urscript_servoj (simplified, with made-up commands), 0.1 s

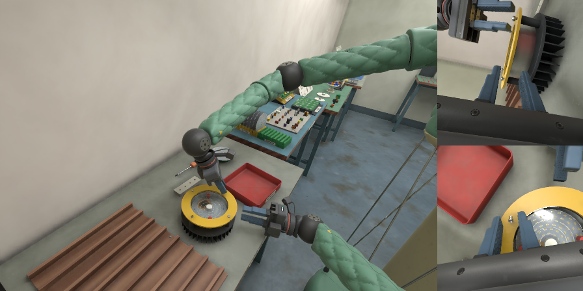R joints 67 20 -89 69 -89 97 42, 793 -53 106, -48 -6 -88, -14 99 0, 25. L joints 36 35 -87 102 -59 -64 19, 714 36 81, 98 -19 0, 0 0 -100, 30. Torso joints 884. Base. Camera 841 551 658, -2 -85 -53, -100 -3 9
right: servoj([1.1711, 0.3456, -1.5591, 1.1963, -1.5512, 1.6876, 0.7248])
right: rq_move(198)
left: servoj([0.6234, 0.6047, -1.5136, 1.7718, -1.0362, -1.1101, 0.3264])
left: rq_move(186)
set_torso([0.884])
set_base([0.000, 0.000, 0.0000])

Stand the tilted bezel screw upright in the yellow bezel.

right: servoj([1.1669, 0.3474, -1.5607, 1.1999, -1.5536, 1.6835, 0.7261])
